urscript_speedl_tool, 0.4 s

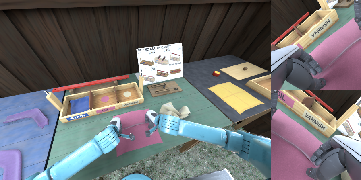R 79 558 268, -10 99 -2, -23 -1 97, 17, tips 15 30 124, 21 62 125, 5 62 125. L -89 558 230, 10 99 3, 22 1 -97, 18, tips 16 -28 124, 21 -58 126, 4 -63 125. Base. Head -10 45. Camera 1374, 0 71 70, 100 0 0

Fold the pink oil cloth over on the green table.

speedl(in_tool([0.000, 0.000, 0.000, 0.00, 0.00, 0.00]), a=5) # right
rq_move(246) # right
set_thumb([0.000, 0.014, 0.000]) # right
set_index([0.000, -0.015, 0.000]) # right
set_middle([-0.001, -0.013, 0.001]) # right
speedl(in_tool([0.000, 0.000, 0.000, 0.00, 0.00, 0.00]), a=5) # left
rq_move(244) # left
set_thumb([-0.001, -0.011, 0.000]) # left
set_index([0.000, 0.018, -0.002]) # left
set_middle([0.000, 0.015, -0.002]) # left
set_base([0.000, 0.000, 0.000])
set_head([0.00, 0.00])
